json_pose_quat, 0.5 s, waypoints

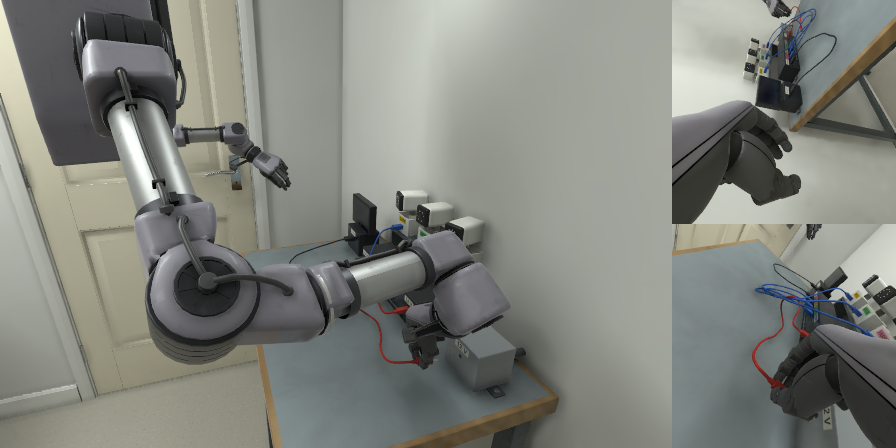R 401 -441 62, 9 1 -100, 31 95 3, 5, tips 17 37 123, 21 58 126, 5 56 124, -12 43 55, -28 40 51. L 488 424 152, 58 0 -81, -19 97 -13, 29, tips 15 -25 124, 22 -69 125, 5 -69 125, -11 -40 66, -27 -38 59. Base. Camera 22 -800 514, 46 81 -37, 87 -49 0
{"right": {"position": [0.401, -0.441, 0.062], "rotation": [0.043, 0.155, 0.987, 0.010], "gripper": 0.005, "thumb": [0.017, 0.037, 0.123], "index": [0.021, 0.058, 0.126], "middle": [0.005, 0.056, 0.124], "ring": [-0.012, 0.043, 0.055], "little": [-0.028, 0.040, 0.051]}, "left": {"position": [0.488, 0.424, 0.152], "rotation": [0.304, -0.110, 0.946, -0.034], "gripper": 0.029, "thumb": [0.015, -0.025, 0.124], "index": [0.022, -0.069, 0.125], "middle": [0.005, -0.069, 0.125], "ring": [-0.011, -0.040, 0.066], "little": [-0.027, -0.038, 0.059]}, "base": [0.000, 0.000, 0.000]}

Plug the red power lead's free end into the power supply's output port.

{"right": {"position": [0.436, -0.448, 0.054], "rotation": [0.029, 0.096, 0.995, 0.020], "gripper": 0.000, "thumb": [0.020, 0.067, 0.108], "index": [0.019, 0.035, 0.115], "middle": [0.005, 0.039, 0.114], "ring": [-0.012, 0.043, 0.056], "little": [-0.027, 0.040, 0.051]}, "left": {"index": [0.023, -0.069, 0.125], "ring": [-0.012, -0.041, 0.065]}}
